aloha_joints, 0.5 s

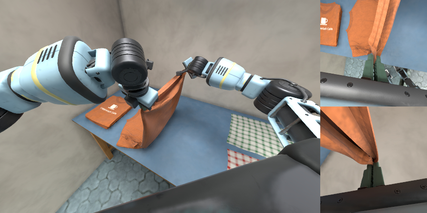R joints 94 43 -84 74 -147 52 -61, 727 -368 1182, 88 -21 -42, 47 45 76, 2. L joints 106 11 -79 106 78 -96 44, 410 -37 1189, 40 -11 -91, -70 -68 -23, 4. Torso joints 519. Base. Head -14 40. Camera 91 -21 1453, 74 -19 -64, -25 -97 0
[1.851, 0.196, -1.372, 1.842, 1.358, -1.669, 0.775, 0.04, 1.646, 0.752, -1.459, 1.300, -2.561, 0.910, -1.059, 0.02, 0.519, 0.000, 0.000, 0.000, -0.249, 0.700]

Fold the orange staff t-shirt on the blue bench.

[1.769, 0.059, -1.479, 1.842, 1.296, -1.681, 0.908, 0.06, 1.538, 0.871, -1.487, 1.420, -2.644, 0.885, -1.004, 0.00, 0.519, 0.000, 0.000, 0.000, -0.249, 0.701]
